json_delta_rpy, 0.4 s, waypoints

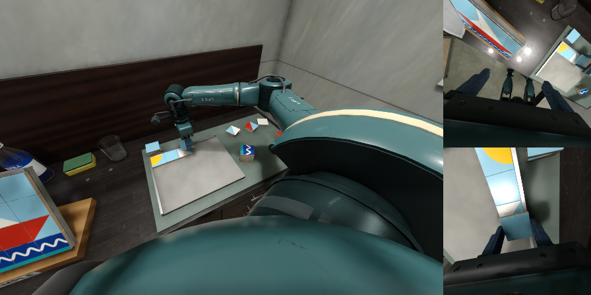R 510 -266 64, 1 -1 -100, 95 -30 1, 54. L 462 122 375, -1 0 -100, 1 -100 0, 110. Base. Head -45 46. Camera 87 -57 500, 49 -49 -72, -70 -71 0

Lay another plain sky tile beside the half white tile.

{"right": {"position": {"x": -33.7, "y": -31.7, "z": -8.9}, "rotation": {"roll": 0.0, "pitch": 0.4, "yaw": 0.0}, "grip": 0.41}, "left": {"position": {"x": 0.0, "y": 0.1, "z": 0.0}}, "base": {"forward": -0.2, "left": 0.0, "turn_left": 0.0}}
